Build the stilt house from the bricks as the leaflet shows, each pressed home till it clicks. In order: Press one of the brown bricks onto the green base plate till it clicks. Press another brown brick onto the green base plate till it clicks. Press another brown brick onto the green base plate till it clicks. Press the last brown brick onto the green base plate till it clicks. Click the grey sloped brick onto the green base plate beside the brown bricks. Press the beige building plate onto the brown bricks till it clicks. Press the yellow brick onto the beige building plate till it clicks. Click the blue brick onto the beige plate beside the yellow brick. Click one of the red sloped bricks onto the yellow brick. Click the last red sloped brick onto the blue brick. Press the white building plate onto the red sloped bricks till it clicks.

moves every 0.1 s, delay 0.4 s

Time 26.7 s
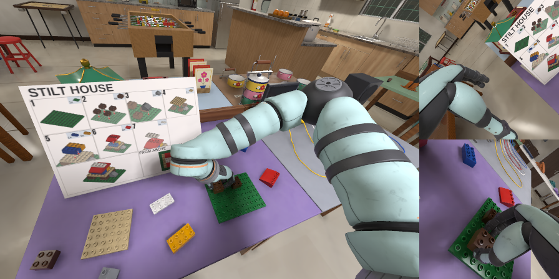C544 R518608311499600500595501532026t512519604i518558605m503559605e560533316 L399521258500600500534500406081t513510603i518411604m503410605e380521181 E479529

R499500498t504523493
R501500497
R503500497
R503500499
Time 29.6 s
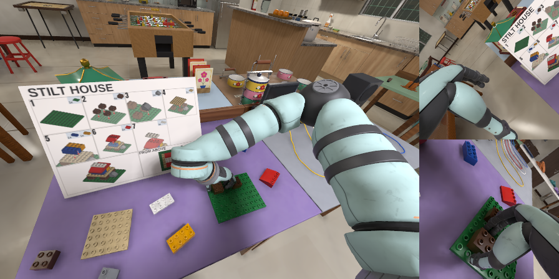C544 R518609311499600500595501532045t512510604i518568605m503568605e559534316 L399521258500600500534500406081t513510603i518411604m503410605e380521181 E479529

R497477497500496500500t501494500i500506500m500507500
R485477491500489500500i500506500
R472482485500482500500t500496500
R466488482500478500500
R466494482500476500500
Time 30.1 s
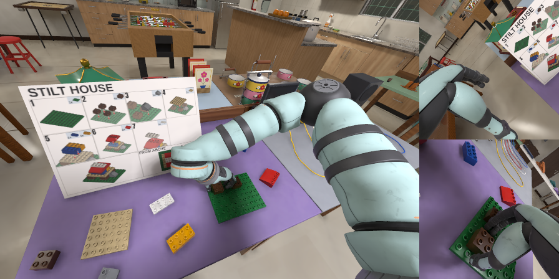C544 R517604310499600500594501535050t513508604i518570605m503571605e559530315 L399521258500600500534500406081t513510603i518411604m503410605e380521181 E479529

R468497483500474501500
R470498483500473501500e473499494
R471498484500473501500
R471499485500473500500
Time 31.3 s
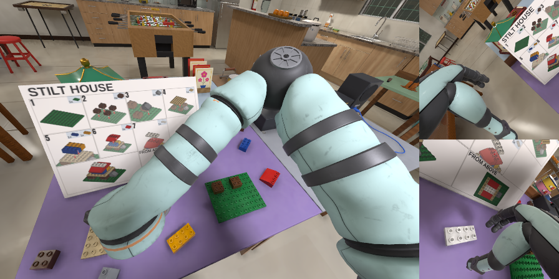C544 R478599291501600499509501600058t513504604i518574605m503575605e528521306 L399521258500600500534500406081t513510603i518411604m503410605e380521182 E479529

R473499486500471501500
R473499486499471501500
R473498486499471501500
R472498486500472501500
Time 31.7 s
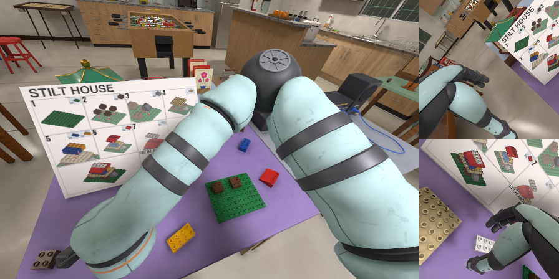C544 R466599285501600500465500594058t513504604i518574605m503575605e524522305 L399522258500600500534500406081t513510603i518411604m503410605e380521182 E479529

R472499485500472501500
R471499485499473501500
R470499485499473501500
R469499484500474501500e489516498
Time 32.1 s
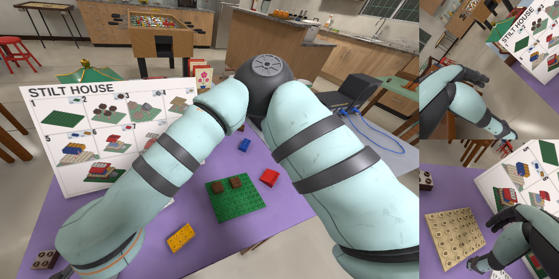C544 R452599277501600500425500566058t513504604i518574605m503575605e522525305 L399522258500600500534500406081t513510603i518411604m503410605e380521182 E479529

R467499483500475501500
R467500484499477501500
R471501486499481501500
R477503488499486501500
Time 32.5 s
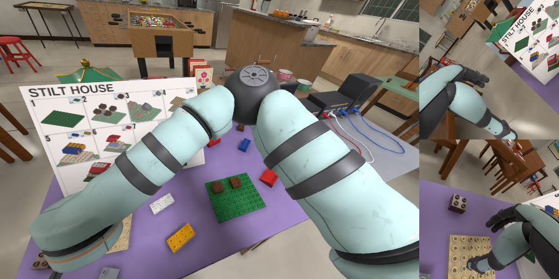C544 R438599270501600501405500530058t513504604i518574605m503575605e517529304 L399522258500600500534500406081t513510603i518411604m503410605e380521182 E479529

R485504492499491501500
R492504495500495501500
R497502498
R500500499500499500500
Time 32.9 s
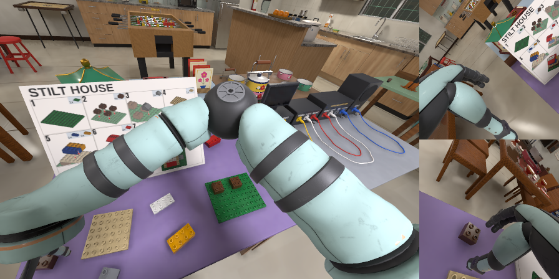C544 R426600265501600500400501503058t513504604i518574605m503575605e510534299 L399522258500600500534500406081t513510603i518411604m503410605e380521182 E479529

hold
hold
hold
hold
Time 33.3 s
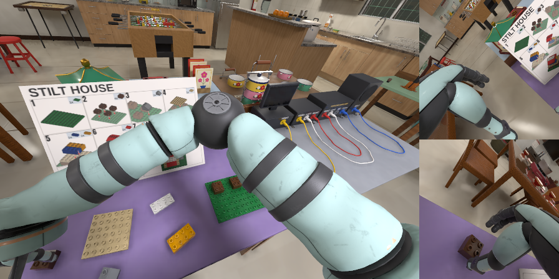C544 R422602263500600500400500496058t513504604i518574605m503575605e508536298 L399521258500600500534500406081t513510603i518411604m503410605e380521182 E479529

hold
R502498500
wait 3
R501508500500499500500t500506500i500494500m500494500
R501516501500497500500t500512500i500488500m500489500
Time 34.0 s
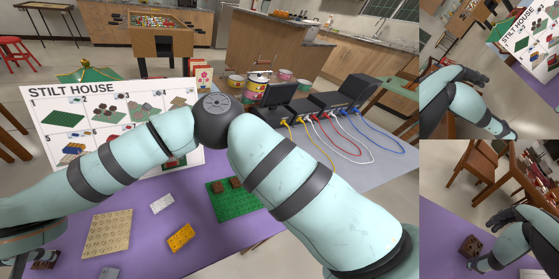C544 R422602263500600500400500496058t513504604i518574605m503575605e508536298 L399521258500600500534500406081t513510603i518411604m503410605e380521182 E479529

R501517501t500513500i500488500m500488500
R501514500t500511500i500488500m500488500
R501508499t500510500i500488500m500488500
R501503499t500510500i500495500m500490500
Rt500502499m501500500
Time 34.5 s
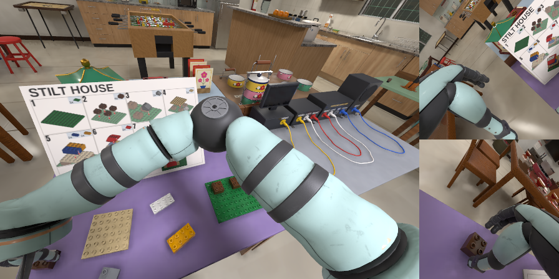C544 R422607264500600500400500493043t513511605i518567605m503568605e507540299 L399522258500600500534500406081t513510603i518411604m503410605e380521182 E479529

Rt501512497i499493498m500499499
Rt502521493i499487495m500495497
Rt502523493i499485495m500493497
R502498499t502524492i499483495m500491497
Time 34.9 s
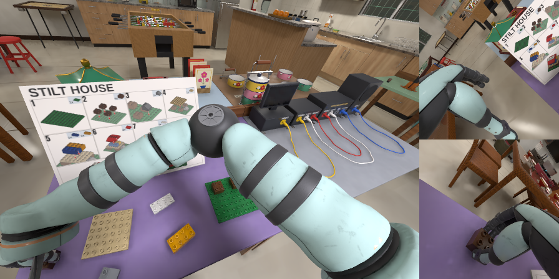C544 R422610264500600500400500493028t513518605i518558606m503558606e507542298 L399521258500600500534500406081t513510603i518411604m503410605e380521182 E479529

R504489500500502500500
R508479502500505500500i500483495
R521478506500511500500
R534483510500517500500
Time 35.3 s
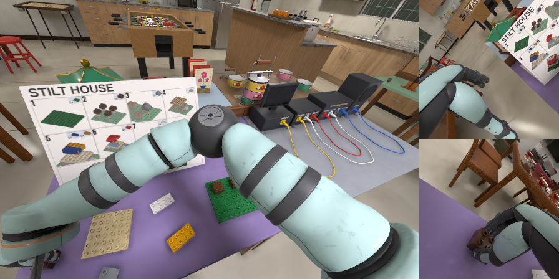C544 R422610264500600500400500493026t513519604i517558605m503559605e507542298 L399522258500600500534500406081t513510603i518411604m503410605e380521182 E479529

R540489512500520500500e524488515
R540494512500522500500
R539497512500524500500
R537498511500525499500
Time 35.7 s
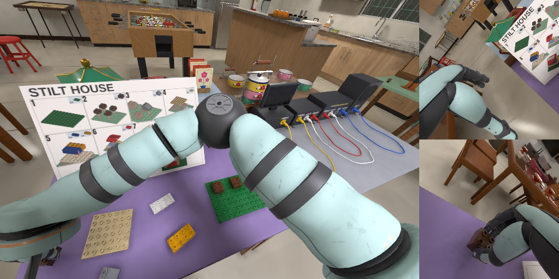C544 R429603266500600500400500505026t513520604i518558605m503559605e513534302 L399522258500600500534500406081t513510603i518411604m503410605e380521182 E479529

R537499510500526499500
R536499510501526499500
R535499511501527499500
R535499511500527499500
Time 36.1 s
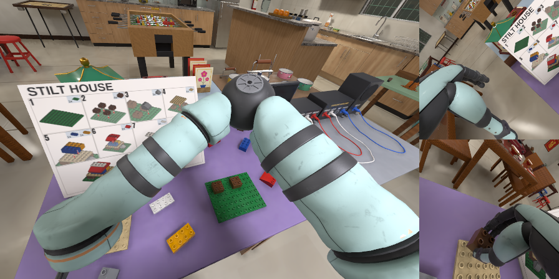C544 R445601271499600500408499538026t513520604i518558605m503559605e522529306 L399521257500600500534500406081t513510603i518411604m503410605e380521182 E479529

R535499510500527499500
R534499510500528499500
R533499510500528499500e504499501
R533499510500528499500e505501502
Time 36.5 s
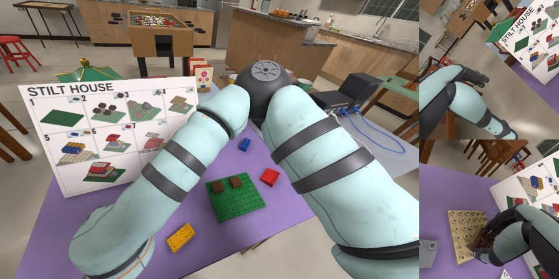C544 R460601276499600500430499571026t513520604i518558605m503559605e525524307 L399521257500600500534500406081t513510603i518411604m503410605e380521182 E479529

R534499510500528499500e506501502
R533499510501528499500
R533499510501528499500
R534499509500528499500
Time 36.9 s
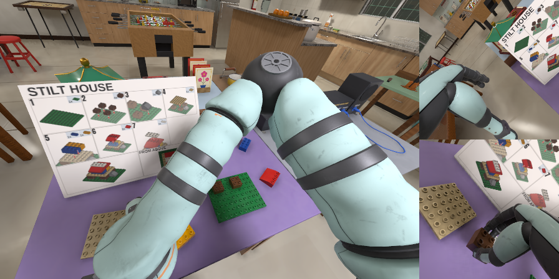C544 R474601280499600499464500593026t513520604i518558605m503559605e528523307 L399521257500600500534500406081t513510603i518411604m503410605e380521182 E479529

R534499510500528499500
R534500510500528499500
R535500510500528499500
R535499510500527499500e526509509
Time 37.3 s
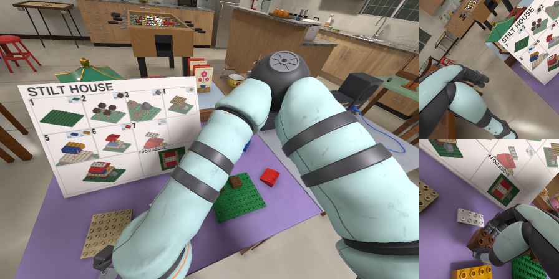C544 R488601285499600500506500600026t513520604i518558605m503559605e532523309 L399521257500600500534500406081t513510603i518411604m503410605e380521182 E479529

R536499510500527499500e529511508
R536499511500526499500
R537499511500525500500
R538499511500525500500
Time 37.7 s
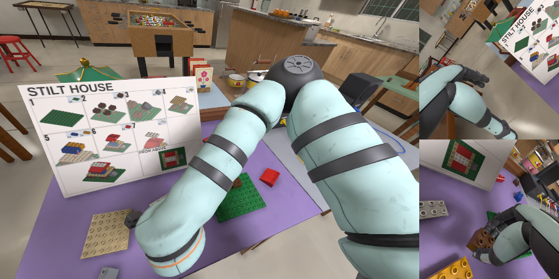C544 R505601290499600500550500587026t513520604i518558605m503559605e542526313 L399521257500600500534500406081t513510603i518411604m503410605e380521182 E479529

R539500512500523499500
R539501512500521499500
R534502510500517499500
R528503508501513500500
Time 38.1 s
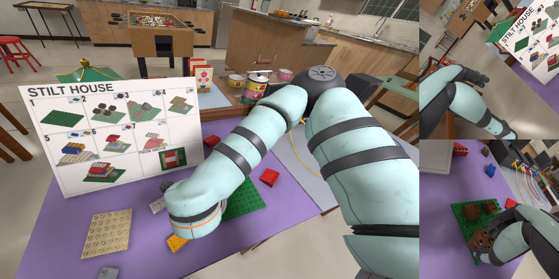C544 R520601295499600500579501561026t513520604i518558605m503559605e559528315 L399521258500600500534500406081t513510603i518411604m503410605e380521182 E479529

R519504505501508500500
R511504503500505499500
R505503501
hold
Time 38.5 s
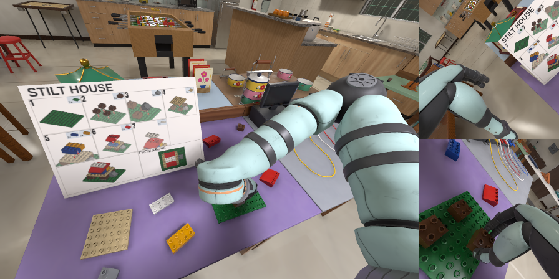C544 R535602300500600500593500538026t513520604i518558605m503559605e575529312 L399521258500600500534500406081t513510603i518411604m503410605e380521181 E479529

hold
hold
hold
hold
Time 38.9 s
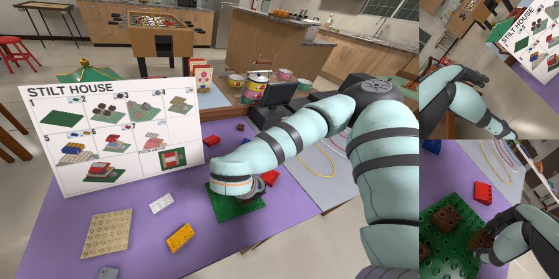C544 R538604301500600500594500534026t513520604i518558605m503559605e578530312 L399521258500600500534500406081t513510603i518411604m503410605e380521182 E479529

R500499499
hold
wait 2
R501504499501500501500
R502509499
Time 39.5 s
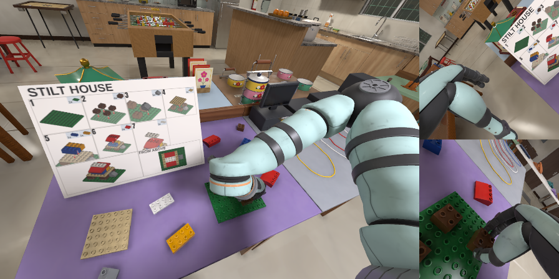C544 R538604301501600500594500534026t513520604i518558605m503559605e577530312 L399521258500600500534500406081t513510603i518411604m503410605e380521182 E479529

R503507499
R503503500
R501500501
R498499501
R498500499t504524492m501491497
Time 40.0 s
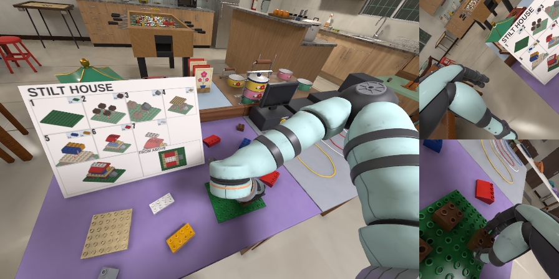C544 R538607301500600501594500534026t513520604i518558605m503559605e577532312 L399521258500600500534500406081t513510603i518411604m503410605e380521182 E479529

R499500497
R501500497
R503500497
R503500499
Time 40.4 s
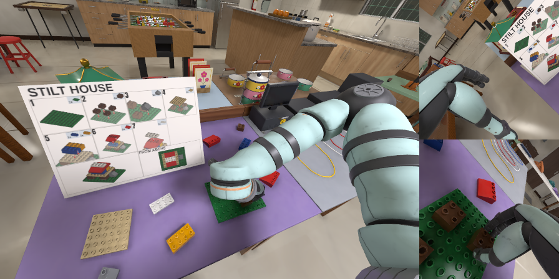C544 R538607301500600501594500534026t513520604i518558605m503558605e577533313 L399521258500600500534500406081t513510603i518411604m503410605e380521182 E479529

R503500501t501524492
R501501501
R500503500
R500504499
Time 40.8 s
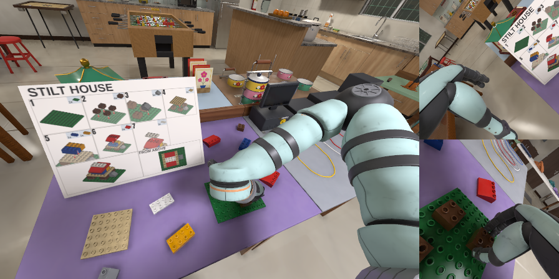C544 R538608301500600501594500534026t514519604i518558605m504558605e577533313 L399521258500600500534500406081t513510603i518411604m503410605e380521182 E479529

R500505500
R500506500
R500506499
R500506500500500500500
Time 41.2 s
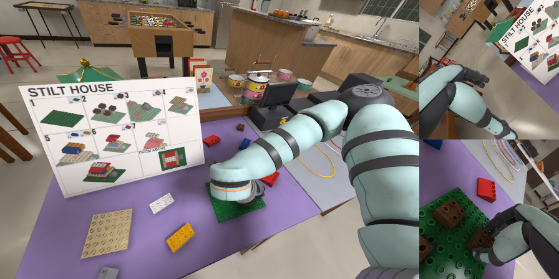C544 R538608301500600501594500534026t514520604i518558605m504558605e577533313 L399521258500600500534500406081t513510603i518411604m503410605e380521182 E479529

hold
hold
R500501500t501518495i499487496m500494498
R500498500t500506499i500495499m500498500
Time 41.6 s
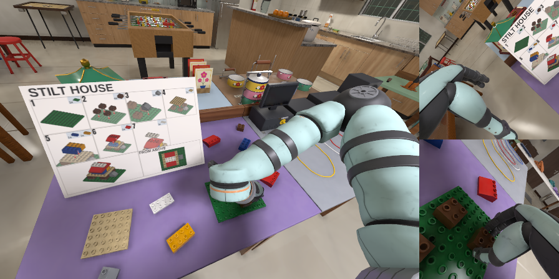C544 R538609301500600501594500533026t514520604i518558605m504559605e577534314 L399521258500600500534500406081t513510603i518411604m503410605e380521182 E479529

R500498499t500499500i500501500m500501500
Rt500499500i500501500m500501500
R501499499t500499500i500502500m500502500
Rt500498500i500502500m500502500
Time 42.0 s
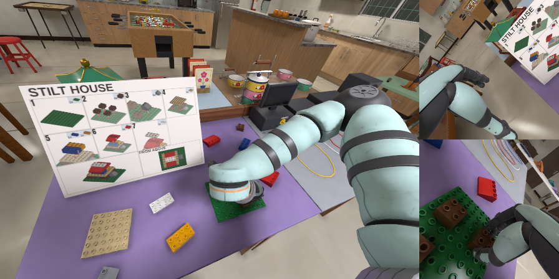C544 R538608301500600501594500533027t513519604i518558605m504559605e577533313 L399521258500600500534500406081t513510603i518411604m503410605e380521182 E479529

Rt500495500i500506500m500505500
Rt500492500i500508500m500508500
Rm500506500
Rt499496500
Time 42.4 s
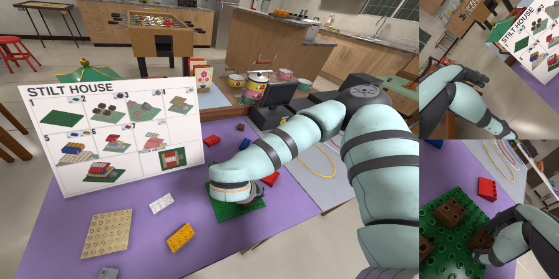C544 R538608301500600501594500533032t513517604i518561606m504562605e577533313 L399521257500600500534500406081t513510603i518411604m503410605e380521182 E479529

R501497499t499499500
R501488501t500495500i499506500m500506500
R501478505500499500500t500494500e508488495
R503478519500495500500m500505500
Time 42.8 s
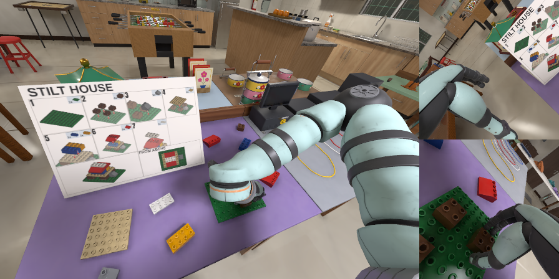C544 R538609301500600501594500533045t513510604i518568606m504568605e577533313 L399521258500600500534500406081t513510603i518411604m503410605e380521182 E479529

R505483536500491500500
R507489545500489500500m500501500
R507494547501487500500
R506497547501485500500
